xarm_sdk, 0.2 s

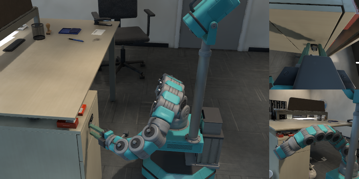R 463 378 598, 76 -65 -10, 6 -9 99, 29. Camera 176 1465 1450, 7 -87 -49, -100 -9 2
arm.set_servo_cartesian([462.7, 378.0, 598.1, 95.9, -1.6, 49.3])
arm.set_gripper_position(311)

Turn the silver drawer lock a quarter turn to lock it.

arm.set_servo_cartesian([454.9, 359.0, 596.2, 91.1, -0.2, 49.9])
